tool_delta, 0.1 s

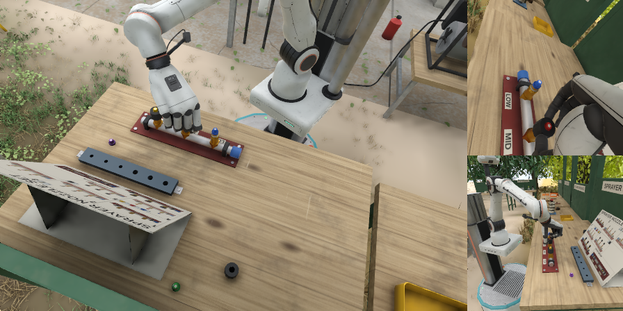R -90 676 555, -1 100 0, 61 0 -79, 16, tips 25 39 155, 24 91 157, 9 61 105, -14 57 94, -30 56 84. Camera 767, 8 83 55, 100 -9 0

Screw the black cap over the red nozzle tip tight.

R500499500500501500485t499506497i501493496m500500497r500500497l501500498
